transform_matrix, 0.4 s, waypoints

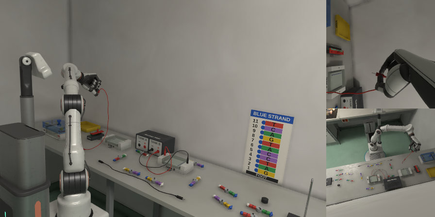R 588 463 415, 60 -36 -71, 70 66 26, 0, tips 24 52 154, 26 79 157, 9 64 89, -15 61 79, -31 59 72. Base. Camera -588 -926 720, 80 56 -21, 59 -81 7
matrix: -0.376 0.704 0.602 0.588 0.657 0.661 -0.363 0.463 -0.654 0.260 -0.711 0.415; gripper: 0.000; thumb: 0.024 0.052 0.154; index: 0.026 0.079 0.157; middle: 0.009 0.064 0.089; ring: -0.015 0.061 0.079; little: -0.031 0.059 0.072
base: 0.000 0.000 0.000

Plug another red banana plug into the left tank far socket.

matrix: -0.376 0.703 0.604 0.587 0.657 0.662 -0.362 0.464 -0.654 0.260 -0.711 0.416; gripper: 0.001; thumb: 0.025 0.064 0.149; index: 0.028 0.068 0.151; ring: -0.015 0.062 0.079; little: -0.030 0.059 0.072
base: 0.000 -0.001 0.000
